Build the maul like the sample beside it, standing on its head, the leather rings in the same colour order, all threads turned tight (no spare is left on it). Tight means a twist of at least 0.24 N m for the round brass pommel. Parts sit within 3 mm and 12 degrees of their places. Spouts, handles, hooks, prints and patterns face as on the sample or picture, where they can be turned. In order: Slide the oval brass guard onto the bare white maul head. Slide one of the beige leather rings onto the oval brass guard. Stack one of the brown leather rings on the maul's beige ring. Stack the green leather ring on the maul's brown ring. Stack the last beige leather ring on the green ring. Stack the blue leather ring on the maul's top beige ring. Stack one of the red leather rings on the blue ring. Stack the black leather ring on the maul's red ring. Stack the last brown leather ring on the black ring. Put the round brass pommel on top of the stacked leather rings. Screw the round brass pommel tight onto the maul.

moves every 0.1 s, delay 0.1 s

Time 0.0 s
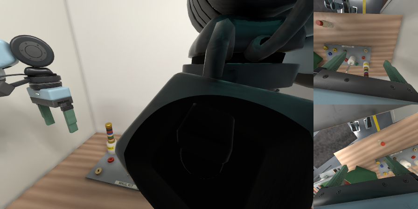C521 R515542272501600500407500536110e586508253 L422550324501600499407501536110e373510267

hold
Re500505504
Re500512509
Re499516512
Re498513510
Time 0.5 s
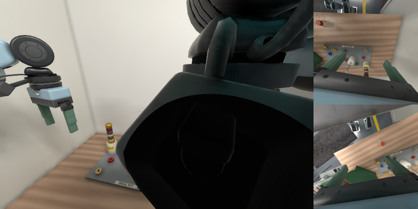C521 R515542272500600500407500536110e586510255 L422550324501600499407501536110e373510267

hold
hold
hold
B500500495
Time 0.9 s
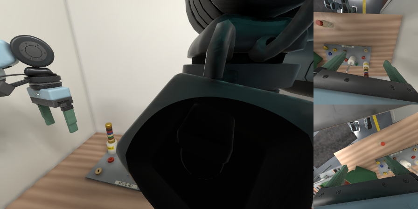C521 R515542272501600500407500536110e585513258 L422550324501600499407501536110e373510267

B499500482
B497500466
B496500451
B496501440
